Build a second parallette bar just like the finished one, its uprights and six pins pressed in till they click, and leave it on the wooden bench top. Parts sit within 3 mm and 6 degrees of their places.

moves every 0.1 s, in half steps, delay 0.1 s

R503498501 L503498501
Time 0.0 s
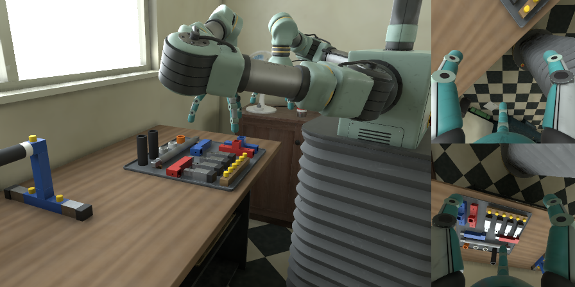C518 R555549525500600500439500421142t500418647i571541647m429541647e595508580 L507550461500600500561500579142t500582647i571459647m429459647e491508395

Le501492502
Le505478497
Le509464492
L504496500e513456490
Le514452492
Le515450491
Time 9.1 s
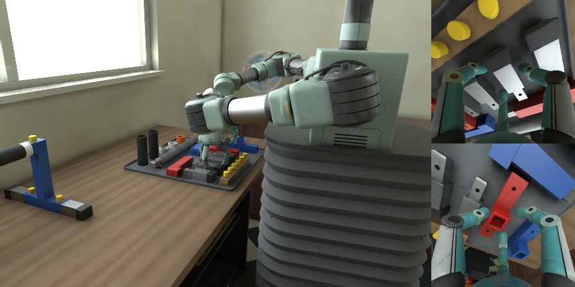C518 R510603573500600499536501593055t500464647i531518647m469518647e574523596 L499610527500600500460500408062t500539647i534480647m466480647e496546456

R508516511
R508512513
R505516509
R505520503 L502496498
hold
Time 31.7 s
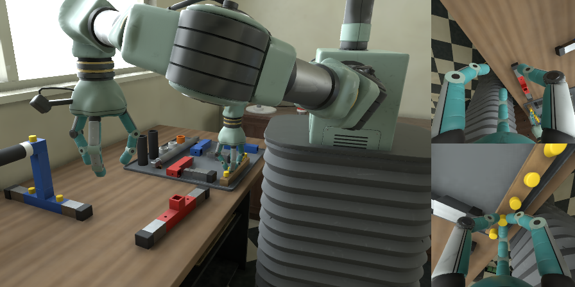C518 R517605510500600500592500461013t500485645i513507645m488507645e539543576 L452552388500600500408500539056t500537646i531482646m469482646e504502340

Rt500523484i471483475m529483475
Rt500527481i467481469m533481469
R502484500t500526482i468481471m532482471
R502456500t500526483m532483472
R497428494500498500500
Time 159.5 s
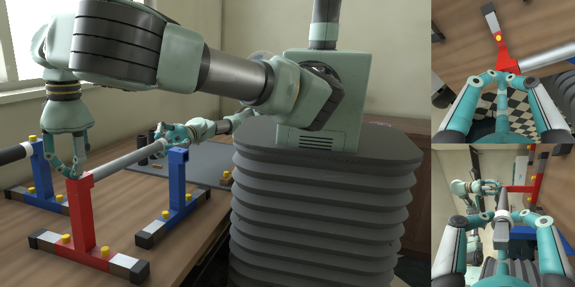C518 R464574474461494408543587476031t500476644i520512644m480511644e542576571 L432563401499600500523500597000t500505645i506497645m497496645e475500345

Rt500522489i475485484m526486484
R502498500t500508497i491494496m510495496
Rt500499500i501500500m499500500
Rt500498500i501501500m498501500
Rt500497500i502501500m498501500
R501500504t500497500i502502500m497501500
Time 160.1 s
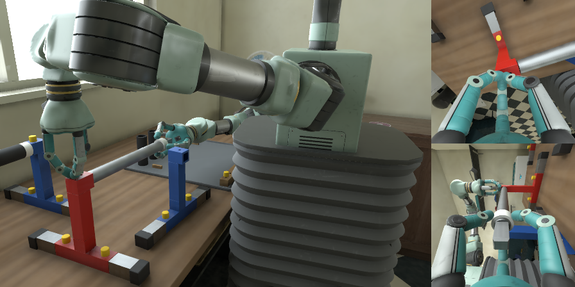C518 R464574474461494408543587476036t500473645i522513644m478513644e543576571 L432563400499600500523500597000t500505645i506497645m497496645e476500345

R509500521t500497500i502502500
R519502546i504502501m496502501
R526502575502500500500t500497501i505502501m496503501
R525502597508500497500t500497502i505502502m496503502
R501498609521500493500t500497501i504502501m497502501
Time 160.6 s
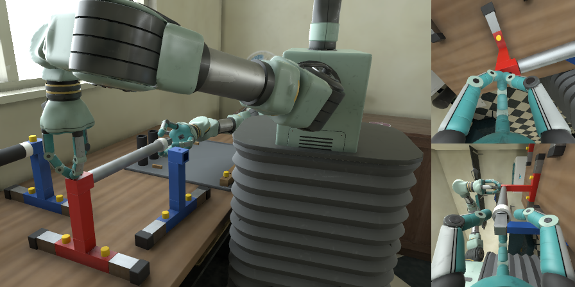C518 R466574482461494408543587476046t500468645i527515645m473515645e547575574 L432563400499600500523500597000t500505645i506497645m497496645e476500345

R470494610534500487500t500498501m498502501
R442488610548500481500m498501500
R426486610555500477500t500499500
R418486614564500472500
R418488612572500469500
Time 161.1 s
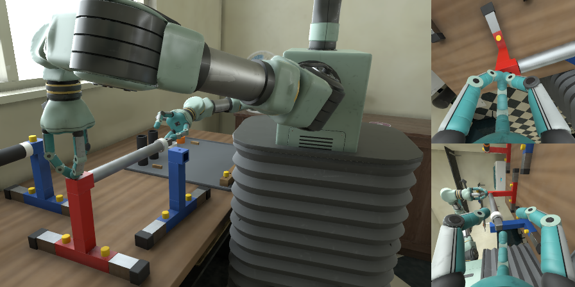C518 R459574504462522410552585499053t500466647i530517646m470517646e547557584 L432563401499600500523500597000t500505645i506497645m497496645e476500345

R421490605580502466500
R426492596586502465500
R434494583588502464500
R439498574590502464500e390368440 Le496506503
R444500567590500464500
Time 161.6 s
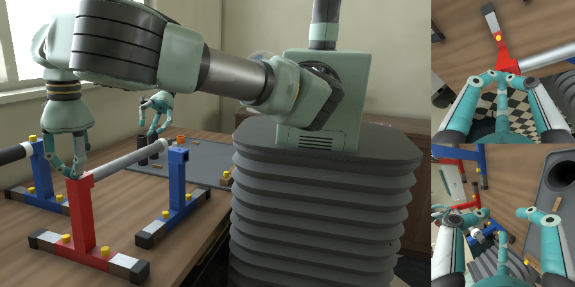C518 R445575524473572436570560539053t500465646i530517646m470517646e530531583 L432563401499600500523500597000t500505645i506497645m497496645e476500345

R447502563590500464500
R448502559588500464500
R453504552582500467500
R463514538563500476500
R477522524542498483500
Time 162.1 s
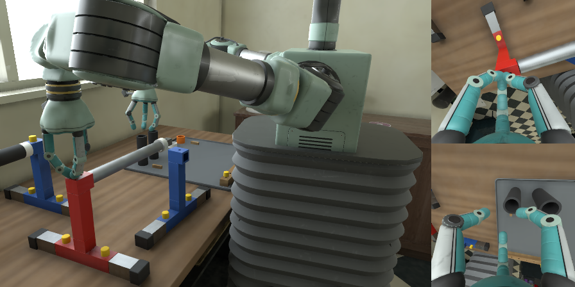C518 R435577538494599486579513560053t500465646i530517646m470517646e508511565 L432563400499600500523500597000t500505645i506497645m497496645e476500345

R489524510523498490500
hold
hold
hold
hold
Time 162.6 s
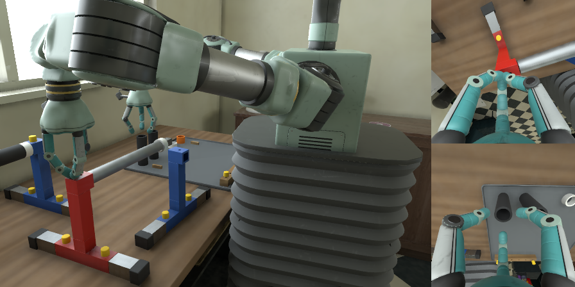C518 R433580541500600500579500561053t500465646i530517646m470517646e501509556 L432563400499600500523500597000t500505645i506497645m497496645e476500345

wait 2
R502516498
R501532496
R501552496
R502562498
R500560498
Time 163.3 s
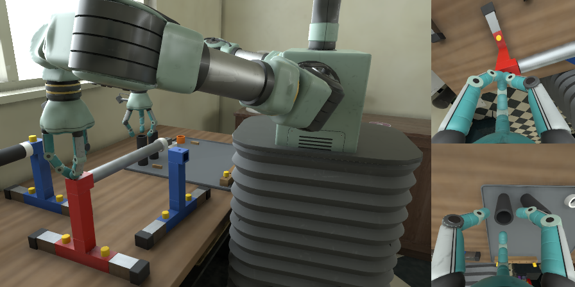C518 R433584540500600500579500561053t500465646i530517646m470517646e501511556 L432563400499600500523500597000t500505645i506497645m497496645e476500345

R502550498
R500530498
R502516498
hold
hold
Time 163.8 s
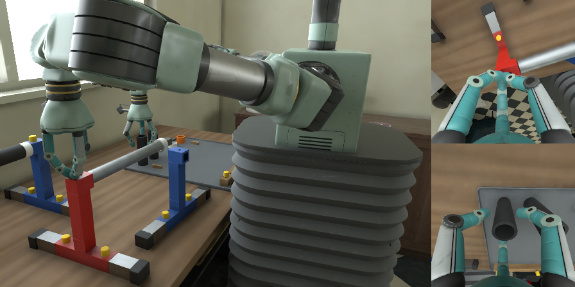C518 R433594540500600500579500561053t500465646i530517646m470517646e500517555 L432563400499600500523500597000t500505645i506497645m497496645e476500345

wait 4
R502498500
hold
hold
Rt500508500i494497500m507497500
Rt500511500i491495500m510495500
Rt500507500i494496500m507496500
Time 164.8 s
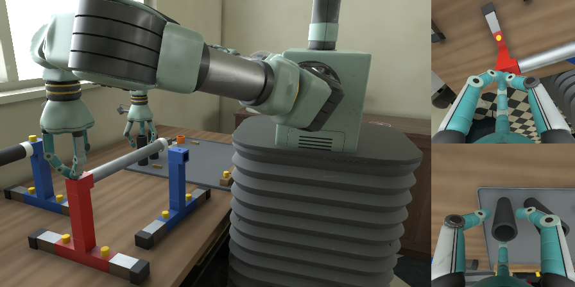C518 R433594540500600500579500561046t500470646i527516646m473516646e500517556 L432563400499600500523500597000t500505645i506497645m497496645e476500345

R502498500t500508497i489494496m510494496
Rt500518492i477487488m522487488
Rt500527486i467481478m532481478
R504484497498500502500t500524488i470483482m530484482
R510460497494500503500t500521490i474484485m527486485
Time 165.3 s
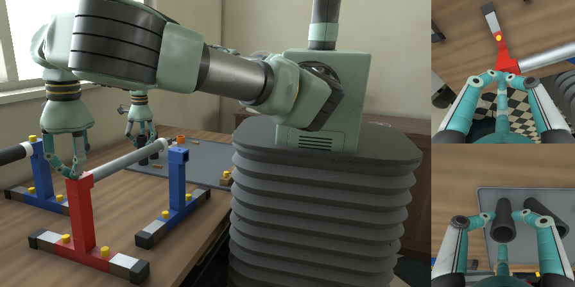C518 R434594540500600500579500561032t500477645i521513645m479511645e500517556 L432563400499600500523500597000t500505645i506497645m497496645e476500345

R528440488481500509500i475484485
R559434473458500517500
R587438458437500526500t500524488i472482481m531484481
R608444449420502532500t500527485i468480477m534483477
R617450446412502536500t500529483i465478474m536481474
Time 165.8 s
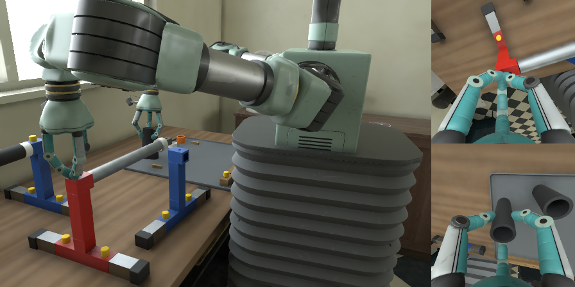C518 R442584535491597478578521559032t500477645i521512645m479511645e511514568 L432563400500600501523500597000t500505645i506497645m497496645e476500345

R619458445409502538500
R615464446407502539500i466478474
R608474449407502539500i465478474
R600484452409502538500
R589492458410502536500
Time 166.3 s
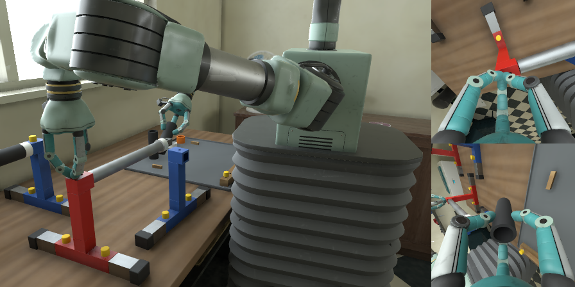C518 R464576523470562427566568530031t500477645i521513645m479512645e544531589 L432563401499600500523500597000t500505645i506497645m497496645e476500345

R579500460412502536500
R570504455414502535500e579606486
R555504449424504532500
R528502445447504522500
R506500448468504513500
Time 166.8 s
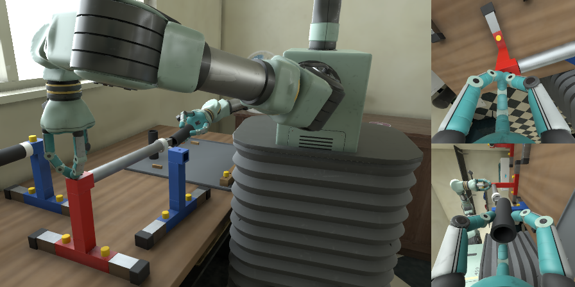C518 R478575513461506408548587486031t500477645i521513645m479512645e565551590 L432563401499600500523500597000t500505645i506497645m497496645e476500345

R497498464
R497498478
Ri466477473m537481473
hold
hold
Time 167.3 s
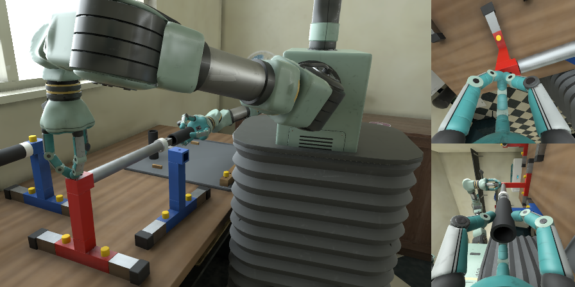C518 R478574508460496408544587477031t500477645i521512645m479512645e565559587 L432563401499600500523500597000t500505645i506497645m497496645e476500345

hold
hold
R499498496
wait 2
R497498490500498500500
R492500487
R489500479
R488498476500498500500
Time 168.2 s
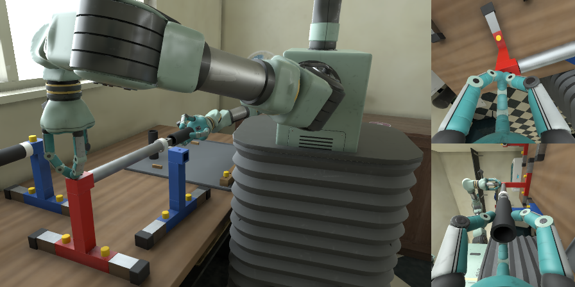C518 R478575507461496408545586477031t500477645i521512645m480512645e564559587 L432563401499600500523500597000t500505645i506497645m497496645e476500345

R487496470
R484496464
R483496458
R481496454
R480496450
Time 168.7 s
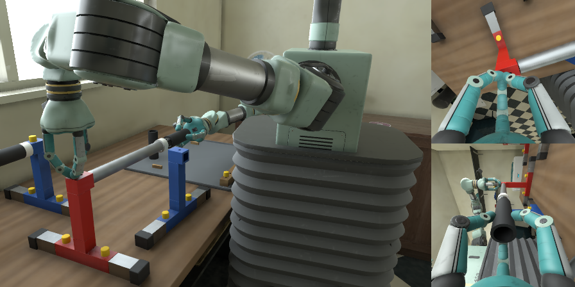C518 R475575502462495408545586477031t500477645i521512645m480512645e560561585 L432563401499600500523500597000t500505645i506497645m497496645e476500345

R478494449
R477494441
R474494437
R473496431
R471494430
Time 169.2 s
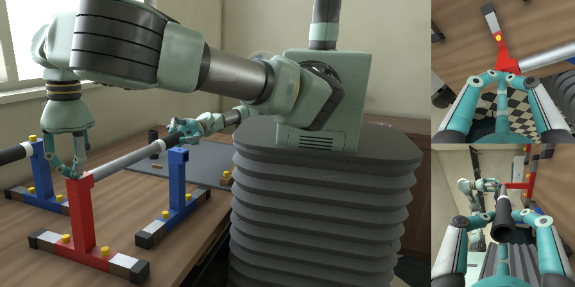C518 R471574492462495408545586477031t500477645i521512645m480512645e553565582 L432563401499600500523500597000t500505645i506497645m497496645e476500345

R471496430
R471494432
R474496437
R479496444
R486496462
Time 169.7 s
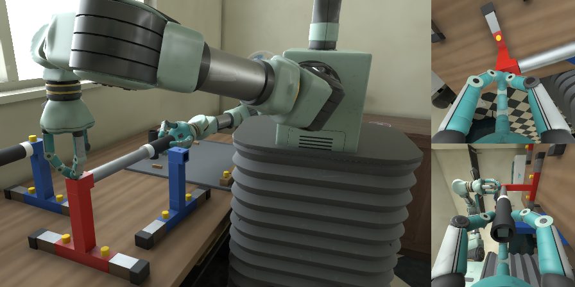C518 R465573479462495408545586477031t500477645i521512645m480512645e542568576 L432563401499600500523500597000t500505645i506497645m497496645e476500345

hold
hold
hold
hold
R500498500t500522489i472482482m528484482
R502498502t500508497i489493496m511494496
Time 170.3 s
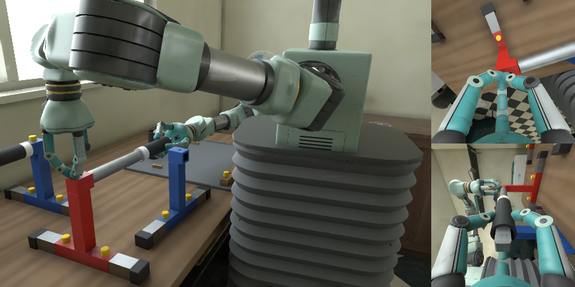C518 R463573474462495408545586477031t500477645i521512645m480512645e539569574 L432563401499600500523500597000t500505645i506497645m497496645e476500345

R503498504t500499500i501500500m500501500
Rt500498500i501501500m499501500
Rt500498500i502501500m498502500
R503498504t500497500i502501500m497502500
R510498525t500493500i506503500m493504500
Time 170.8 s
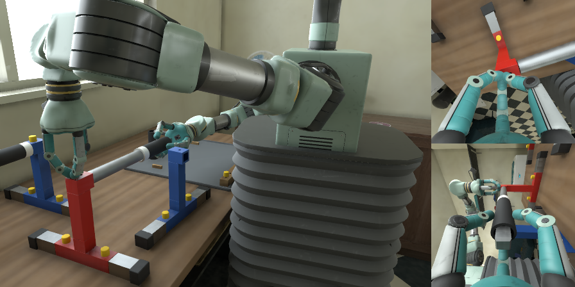C518 R464573475462495408545586477038t500474645i524514646m477514646e539569574 L432563401499600500523500597000t500505645i506497645m497496645e476500345

R522500553t500493501i506503501e538484526
R536502588t500495501m495502501e565474543
R542504617502500500500t500497501
R533500637510500497500
R517498649517500493500i500501500
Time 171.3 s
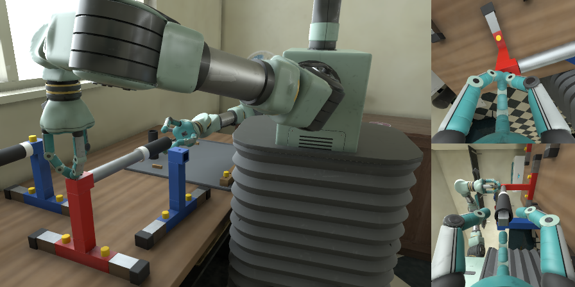C518 R469574489461496408545586477053t500466647i530517647m470517647e548566580 L432563401499600500523500597000t500505645i506497645m497496645e476500345

R503494651525500490500
R493492653528500488500
R489492653530500487500
R487492654530500487500
R487494654532500485500
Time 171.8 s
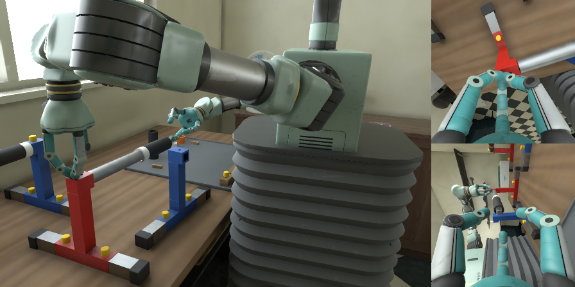C518 R469574519462514409551586492053t500465647i530518647m470517647e558551589 L432563401499600500523500597000t500505645i506497645m497496645e476500345

R487496654534500485500
R487498652540500482500e481442509
R487504652546500481500
R486508650551500478500
R486514648557500475500
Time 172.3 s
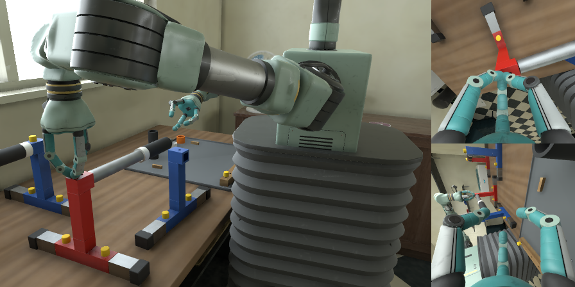C518 R467575550465540416560579513054t500465647i530518647m470517647e557539592 L432563401499600500523500597000t500505645i506497645m497496645e476500345

R486522646564500472500
R485528642570500471500
R485534640578500468500
R485538638582500467500
R485542638586500465500
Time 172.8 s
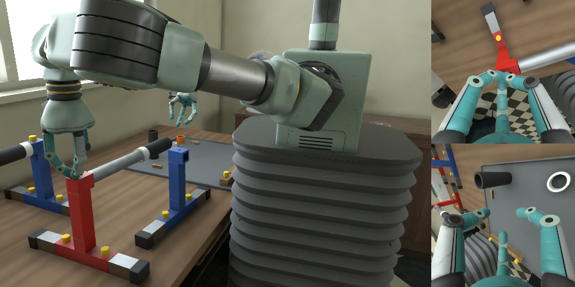C518 R465582580476578442573554543054t500465647i530518647m470517647e546530590 L432563401499600500523500597000t500505645i506497645m497496645e476500345

R484546636586500465500
R485558626582500467500
R486570609572500471500
R489576574554500480500
R492570542532498487500
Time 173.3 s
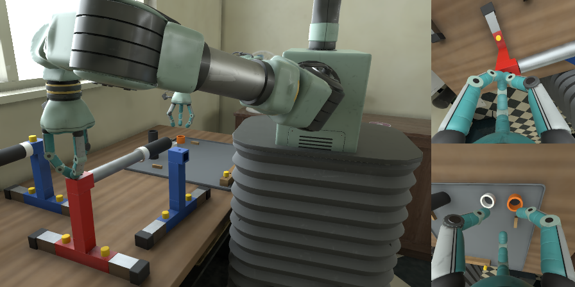C518 R463593607496599490580509559054t500465647i530518647m470517647e529524583 L432563401499600500523500597000t500505645i506497645m497496645e476500345

R496550517
hold
hold
hold
hold
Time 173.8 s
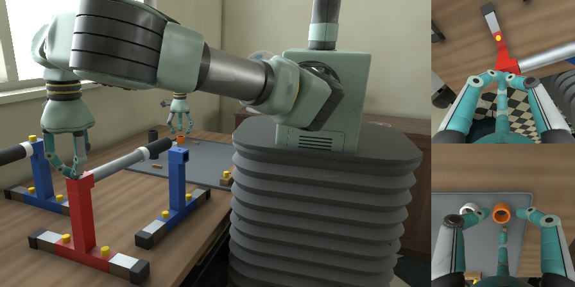C518 R462602611500600500580500560054t500465647i530518647m470517647e523529579 L432563401499600500523500597000t500505645i506497645m497496645e476500345

hold
hold
hold
R501496494
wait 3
R503514493
R505532491
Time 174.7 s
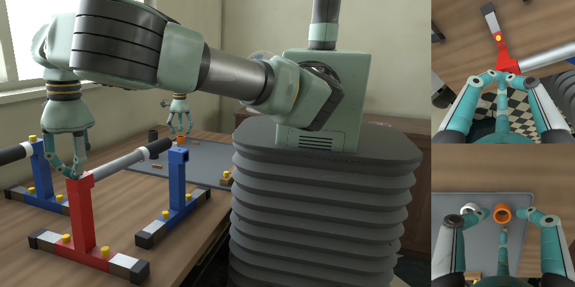C518 R462602611500600500580500560054t500465647i530518647m470517647e524529579 L432563401499600500523500597000t500505645i506497645m497496645e476500345

R505546491
R503546493
R503532493
hold
R501504496
